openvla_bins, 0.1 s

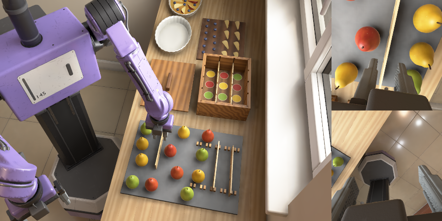R -295 247 807, 1 56 83, -80 50 -33, 94. L -21 95 1254, 1 56 83, -98 -15 11, 29. Base. Camera 1205, -1 -56 -83

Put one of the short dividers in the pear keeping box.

128 128 128 128 128 128 255 128 132 134 128 129 129 27 128 128 128
